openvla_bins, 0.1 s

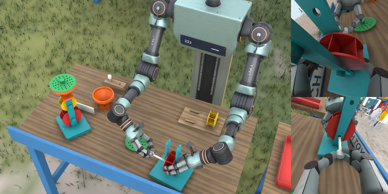R 23 248 1579, 66 74 -11, -51 35 -79, 10, tips 0 -14 145, 12 13 146, -12 14 146. L 114 295 1529, -83 29 48, 40 -29 87, 79, tips 0 49 145, 12 -47 146, -12 -49 146. Base. Camera 2153, -1 -69 -72

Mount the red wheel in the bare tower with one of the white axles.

128 128 128 128 128 128 0 128 128 128 128 128 128 128 128 128 128 130 130 128 128 128 131 128 128 128 128 128 128 128 128 128 128 128 128
